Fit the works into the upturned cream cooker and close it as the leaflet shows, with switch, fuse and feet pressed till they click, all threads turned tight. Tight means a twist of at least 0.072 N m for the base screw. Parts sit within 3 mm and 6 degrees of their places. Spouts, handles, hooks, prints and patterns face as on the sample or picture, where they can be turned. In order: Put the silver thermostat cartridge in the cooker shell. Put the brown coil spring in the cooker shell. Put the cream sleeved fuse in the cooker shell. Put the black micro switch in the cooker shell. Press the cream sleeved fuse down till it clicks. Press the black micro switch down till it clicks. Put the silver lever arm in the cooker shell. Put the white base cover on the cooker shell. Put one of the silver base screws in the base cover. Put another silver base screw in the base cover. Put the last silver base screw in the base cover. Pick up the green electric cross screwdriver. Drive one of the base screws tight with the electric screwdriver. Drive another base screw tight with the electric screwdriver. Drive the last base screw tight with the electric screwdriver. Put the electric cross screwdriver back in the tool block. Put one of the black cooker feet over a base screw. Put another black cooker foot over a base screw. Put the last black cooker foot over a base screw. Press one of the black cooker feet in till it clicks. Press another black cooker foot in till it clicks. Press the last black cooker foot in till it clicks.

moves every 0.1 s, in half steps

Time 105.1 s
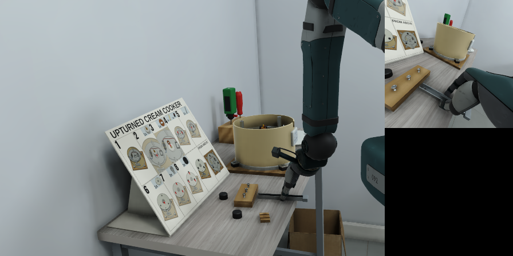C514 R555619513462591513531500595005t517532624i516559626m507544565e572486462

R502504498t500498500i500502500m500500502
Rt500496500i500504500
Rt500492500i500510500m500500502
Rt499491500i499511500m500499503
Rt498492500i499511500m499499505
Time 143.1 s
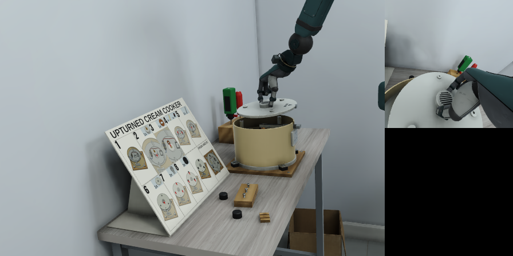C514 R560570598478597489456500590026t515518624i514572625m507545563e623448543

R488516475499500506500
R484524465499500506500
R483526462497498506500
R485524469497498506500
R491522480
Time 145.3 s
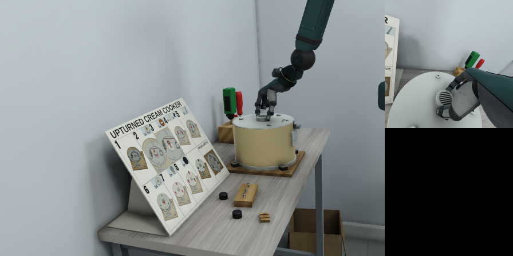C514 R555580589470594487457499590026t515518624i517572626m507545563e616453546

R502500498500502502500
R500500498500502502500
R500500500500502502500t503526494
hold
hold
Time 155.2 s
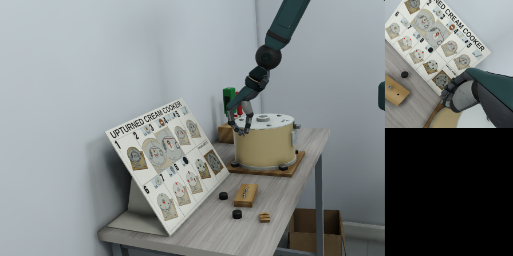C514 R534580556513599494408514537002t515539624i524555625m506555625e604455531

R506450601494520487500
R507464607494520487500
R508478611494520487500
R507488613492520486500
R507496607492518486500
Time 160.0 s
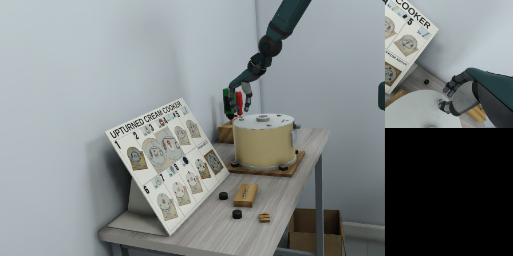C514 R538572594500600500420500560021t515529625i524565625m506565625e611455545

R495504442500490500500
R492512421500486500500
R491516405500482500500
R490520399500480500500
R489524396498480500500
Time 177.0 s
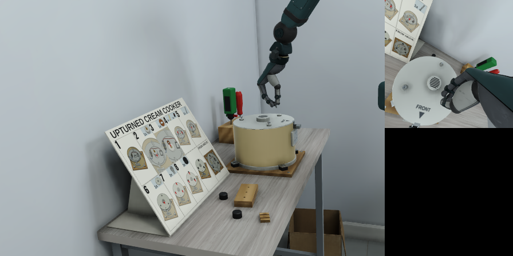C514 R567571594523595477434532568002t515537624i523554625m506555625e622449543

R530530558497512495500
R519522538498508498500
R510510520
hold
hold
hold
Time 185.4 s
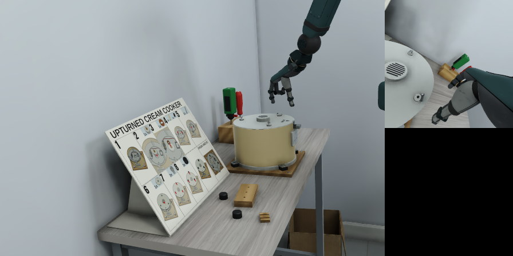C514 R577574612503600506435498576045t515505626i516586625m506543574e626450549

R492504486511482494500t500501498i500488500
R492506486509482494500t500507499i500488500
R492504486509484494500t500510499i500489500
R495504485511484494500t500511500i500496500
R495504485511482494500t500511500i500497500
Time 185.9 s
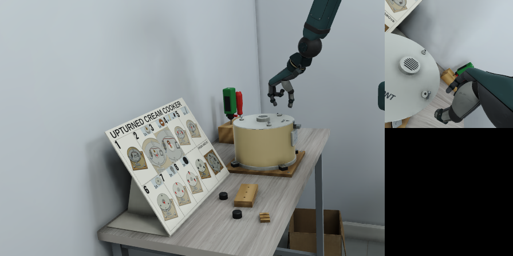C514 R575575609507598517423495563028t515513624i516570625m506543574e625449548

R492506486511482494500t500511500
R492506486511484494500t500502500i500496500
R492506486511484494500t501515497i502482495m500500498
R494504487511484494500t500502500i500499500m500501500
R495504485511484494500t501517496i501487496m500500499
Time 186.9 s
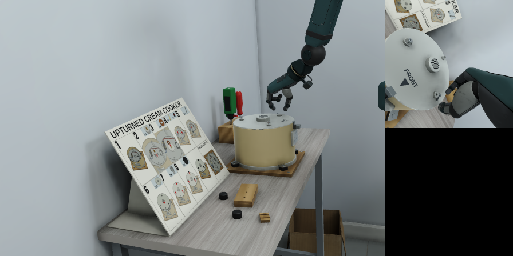C514 R572577603509591540407494535014t515526624i515567625m506544574e622450547

R497502495504494499500
hold
hold
R500506500
R500510500
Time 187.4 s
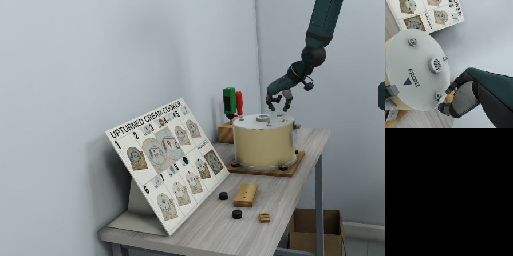C514 R572578602509590542406494533015t515526624i515567625m506544574e621451547

R500512500
R500510500
R500510500
R498510500
R500510500
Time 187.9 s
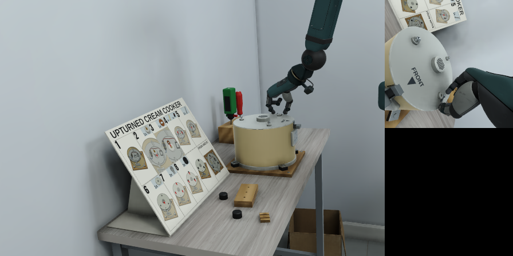C514 R572580602509590542406494533014t513526624i515567625m506544574e619452548

hold
Rt503498501
hold
hold
R498506500498500500500t504496501
R498506498498500498500t504495501
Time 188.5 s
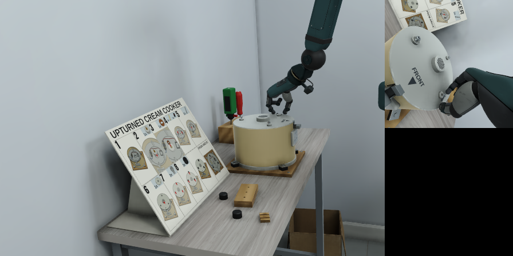C514 R572581602509590542406495533013t513528624i515567625m506544574e620452548

R498504498498498498500t504495501
Rt504495501
R498504498498500498500t505495501
R501502496496500497500
Rt505495501
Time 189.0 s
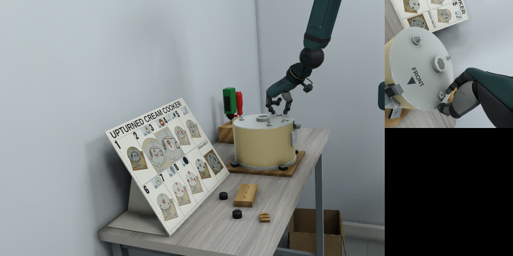C514 R572580602511591540405497532016t516525624i515567625m506544574e620452548

R500502498498500498500t504496501
hold
Rt503497501
hold
Rt502498501
Rt500504500i500496500
Rt499506500
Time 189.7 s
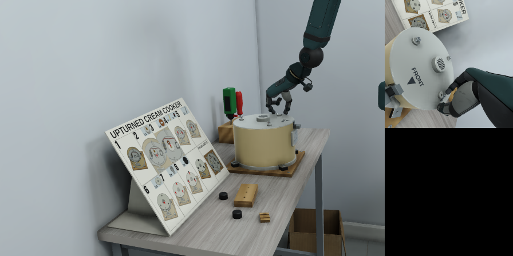C514 R572580602512591540405499532014t516525625i515566625m506544574e620452548

Rt499507499i500496500
Rt500507499i501496500
Ri500496500
Rt501501500i500499500
Rt501503499i500497499m500500498
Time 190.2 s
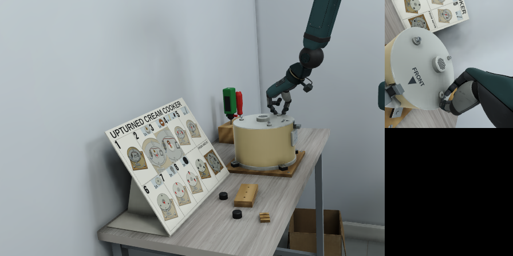C514 R572581602512591540405499532005t515532624i515561625m506544574e620452548

Rt501504499m500500497
Rm500500497
Rm500500497
Rm500500497
hold
hold
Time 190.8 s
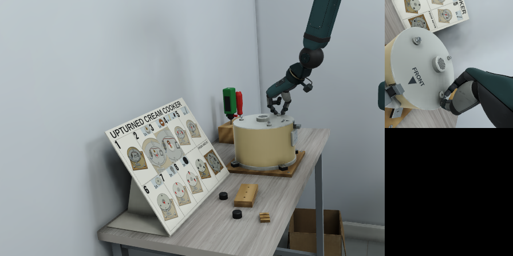C514 R572581602512591540405498532002t515535623i516560625m506544569e620452548

R499500504m500500499
R499500508
R496500509
R492500509
R493500507502498500500
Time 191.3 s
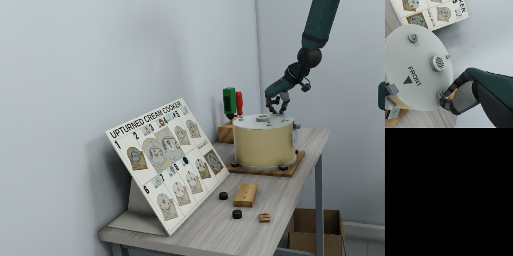C514 R571580604512591540405499532001t515535623i516559624m506544568e620452549

R495500503
R496500501502496498500
R496500501504496499500
R496500501504496501500
R496500501502496500500
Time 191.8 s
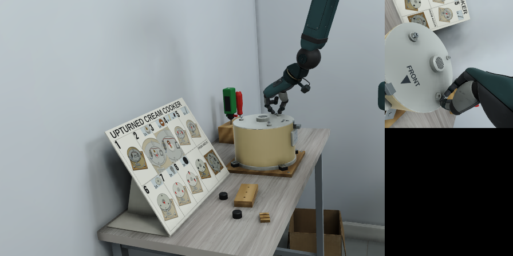C514 R570580604511589543404498529001t515536623i516559624m506544568e619453549

R496500501502496498500
R496500501502496498500
R496502501504496499500
R496502501
R496500499502498500500
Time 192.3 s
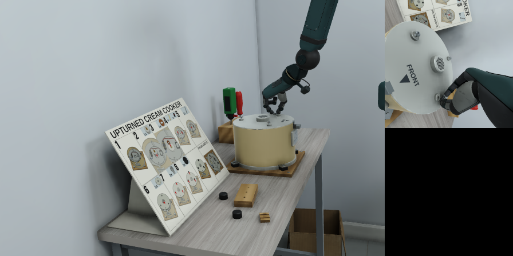C514 R569581605511588546403498526001t515536623i516559624m506544568e618453549

R496500499504496501500
R498500500504496499500
R498502500502496498500
R498500500502498498500
R498500498502498500500
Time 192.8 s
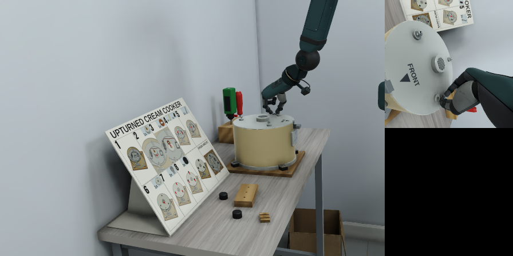C514 R568580605510587548403499523001t515536623i516559624m506544568e618454549

R498500498504496501500
R498502500504496499500
R498502500502496498500
R496500499502498498500
R496500499504498501500
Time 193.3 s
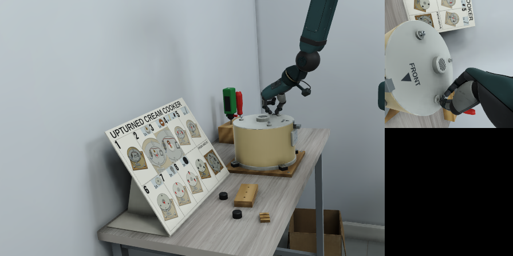C514 R567581605509585551402499520001t515536623i516559624m506544568e617454549

R498502498504496501500
R498502498504496499500
R498500500
R498500500502498498500
R498500500504496499500
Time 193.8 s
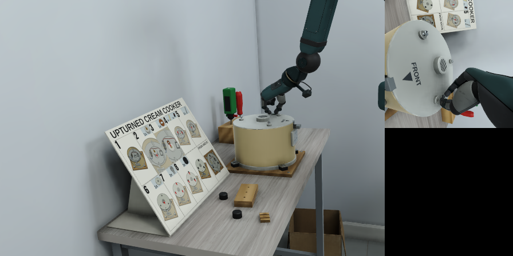C514 R567581605508583555401499517001t515536623i516559624m506544568e617454549

R498500500
R498500500502498500500
R498500500504498501500
R498500498504496501500
R498502498504496499500
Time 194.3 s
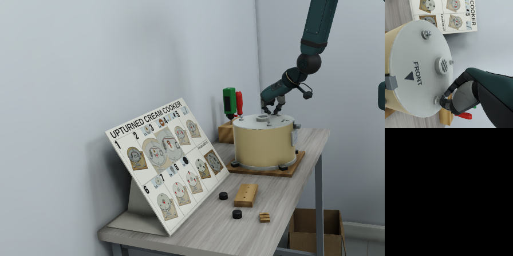C514 R566581604507582558401498514001t515536623i516559624m506544568e616454549

hold
R498500500502498500500
R498500500504498501500
R500500498504496499500
R500500498504496499500
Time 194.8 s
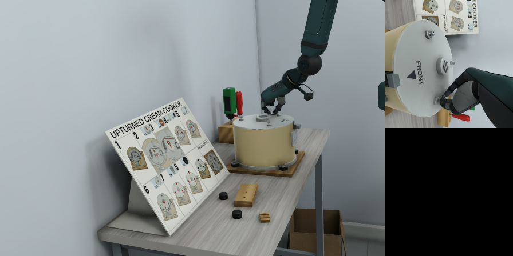C514 R566580604505580560401499511001t515536623i516559624m506544568e616455550

hold
R498502498502498500500
R498502498504498501500
R498500498504496499500
R498500500504496499500
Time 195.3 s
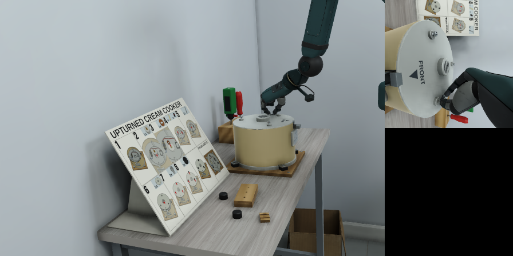C514 R566580604504577563400498508001t515536623i516559624m506544568e615455550

hold
R500500498502498500500
R500500498504498501500
R498500498504496501500
R498500498504496499500
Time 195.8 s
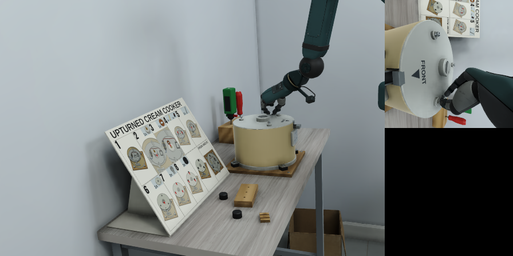C514 R565580604503576565400498506001t515536623i516559624m506544568e614456550

hold
R498500500504498501500
R498500500504498501500
R498500498504498499500
R498500498504498499500
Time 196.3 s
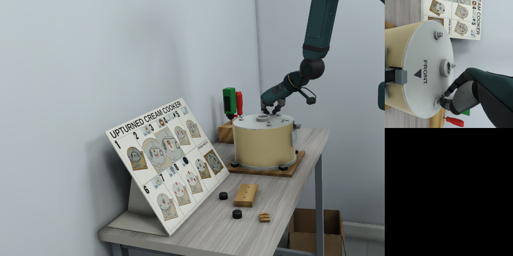C514 R565580603501573568400498504001t515536623i516559624m506544568e614456550

R500500500504498501500
R500500500
hold
Rt500498501i500502501m500500506
Rt500501500i500500501m500500504
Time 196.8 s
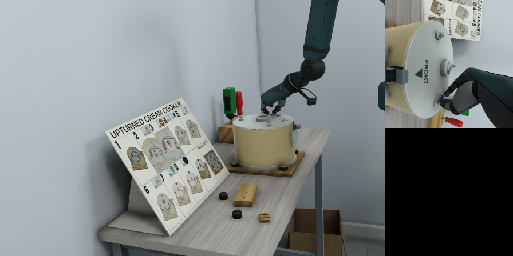C514 R565580603501572569400498503002t515535624i516560625m506544571e613456550

Rt500501500i500499500m500500502
Rt500499500i500501500
Rt500494501i499505500m500500501
Rt500491501i499508501m500500502
hold
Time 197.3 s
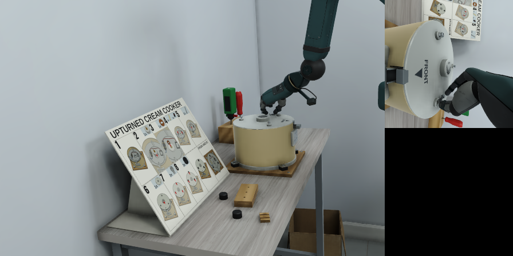C514 R565580603501572569400498503008t515531624i515563625m506544573e613456550

hold
hold
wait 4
R500496500498500500500
R500492500496502501500
R500490502491508504500
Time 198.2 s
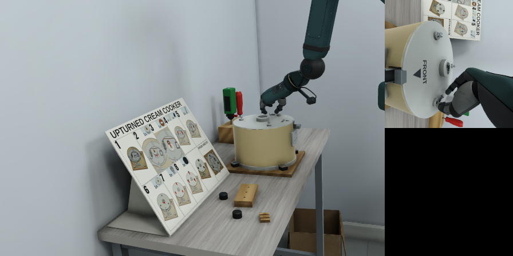C514 R565580603501573568400498504013t515527624i515566626m506544574e614456550

R501490504485512505500
R501490506483514505500
R501490506482514507500
R501490506482516507500
R501490506482516507500
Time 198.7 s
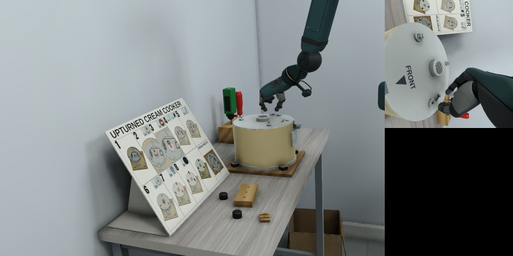C514 R565578604505583556402494517013t515527624i515566626m506544574e617453548

R501490506482516507500
R501490506482516507500
R501492506483516505500
R501492506483516505500
R501490506482518507500
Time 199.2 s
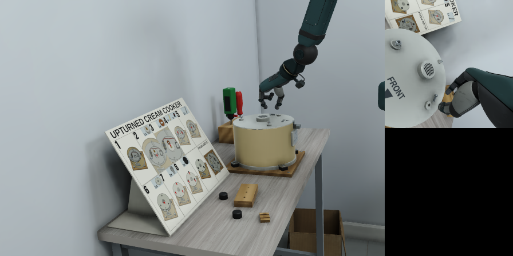C514 R566575605507591540406493534013t515527624i515566626m506544574e620451547

R501490504482518507500
R501492504485518505500
R501492506485518505500
R501492506485518505500
R503492507485518505500
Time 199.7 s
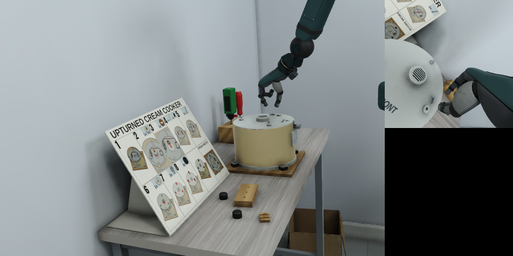C514 R566574606507596526413494549013t515527624i515566626m506544574e622450546

R503490507485518505500
R501490506485520505500
R501492506485520505500
R501494504485518505500
R501494504489514504500
